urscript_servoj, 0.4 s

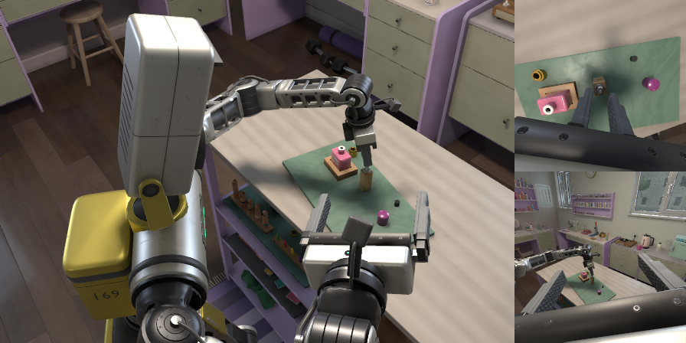R joints 70 47 6 114 -69 83 -8, 342 -201 536, 42 90 -9, 89 -38 25, 110. L joints 68 53 -56 91 -108 97 25, 514 310 127, 17 -2 -98, -12 -99 0, 24. Torso joints 409. Base. Camera 183 -608 1008, 4 72 -69, 99 -13 -8
servoj([1.2174, 0.8257, 0.1061, 1.9890, -1.1987, 1.4528, -0.1472]) # right
rq_move(0) # right
servoj([1.1784, 0.9185, -0.9771, 1.5921, -1.8848, 1.6863, 0.4372]) # left
rq_move(199) # left
set_torso([0.409])
set_base([0.000, 0.000, 0.0000])

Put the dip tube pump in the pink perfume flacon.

servoj([1.2157, 0.8256, 0.1070, 1.9900, -1.1987, 1.4525, -0.1474]) # right
servoj([1.1736, 0.9236, -0.9760, 1.5970, -1.8830, 1.6833, 0.4406]) # left
